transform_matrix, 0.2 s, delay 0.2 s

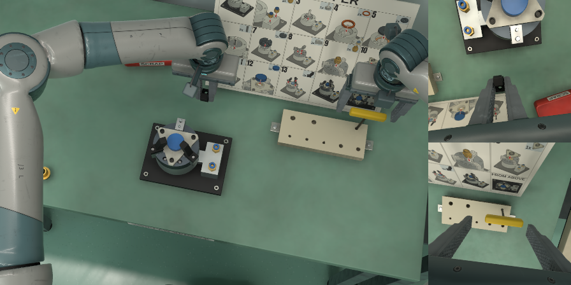R 630 -316 148, 0 0 -100, -7 -100 0, 105. L 642 34 104, -1 0 -100, 7 100 0, 18. Base. Camera 119 -40 1328, 32 3 -95, 13 -99 1
right matrix: 0.998 -0.071 0.003 0.630 -0.071 -0.998 0.003 -0.316 0.002 -0.004 -1.000 0.148; gripper: 0.105
left matrix: -0.998 0.067 -0.009 0.642 0.067 0.998 0.005 0.034 0.009 0.004 -1.000 0.104; gripper: 0.018
base: 0.000 0.000 0.000

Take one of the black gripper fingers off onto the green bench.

right matrix: 0.997 -0.071 0.003 0.630 -0.071 -0.997 0.004 -0.317 0.002 -0.004 -1.000 0.148
left matrix: -0.998 0.068 0.000 0.645 0.068 0.998 0.001 0.033 0.000 0.001 -1.000 0.019; gripper: 0.000
